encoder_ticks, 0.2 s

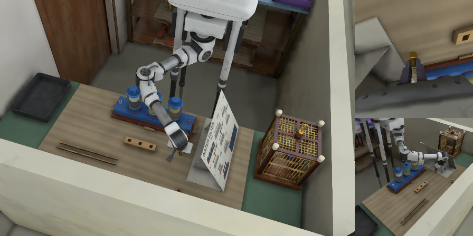R joints 40 91 -95 89 -73 96 52, 727 52 115, -33 3 -94, -5 -100 -1, 12. Torso joints 673. Base. Camera 1520 170 1446, -59 -12 -80, -28 96 7
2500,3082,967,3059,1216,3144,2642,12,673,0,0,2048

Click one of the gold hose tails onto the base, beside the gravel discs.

2538,3097,971,3158,1216,3163,2595,0,673,0,0,2048
